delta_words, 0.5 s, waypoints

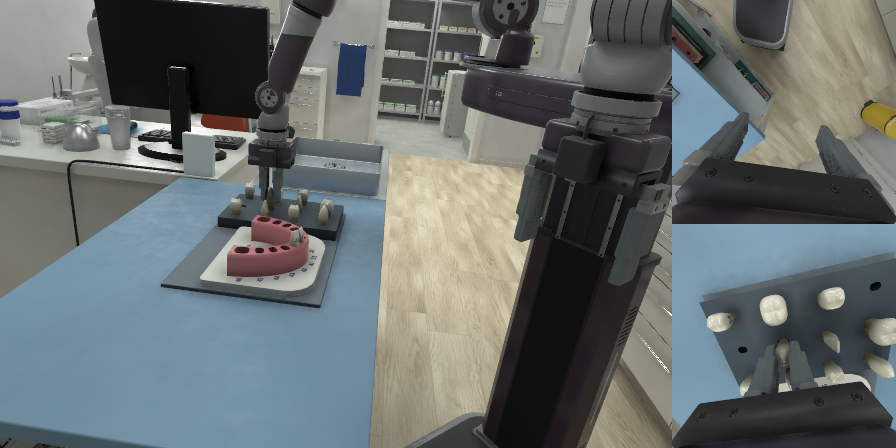R -122 371 1029, 0 100 0, 99 0 -14, 19. L 255 189 433, 0 100 0, 56 0 -83, 94. Base. Camera 439, 3 39 92, 100 -8 0

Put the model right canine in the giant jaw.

R right 9 up 89 near 41 cw 14 close 19 L right 1 tipaway 0
